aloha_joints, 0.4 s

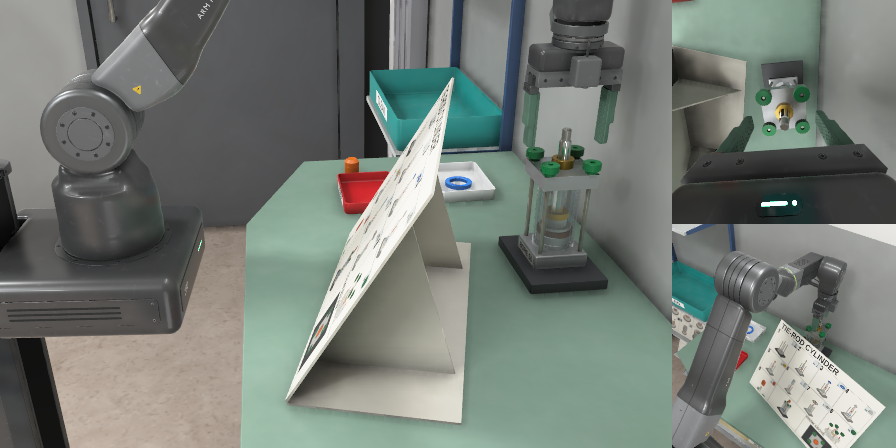R joints -4 49 53 0 78 89, 699 -25 205, 0 0 -100, 100 8 0, 90. Torso joints 502. Base. Camera 373 -956 531, 1 90 -44, 100 -2 -2
[-0.065, 0.857, 0.921, -0.003, 1.363, 1.560, 0.81, 0.502, 0.000, 0.000, 0.000]

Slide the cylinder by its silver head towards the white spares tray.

[-0.064, 0.898, 0.981, -0.003, 1.260, 1.560, 0.81, 0.502, 0.000, 0.000, 0.000]
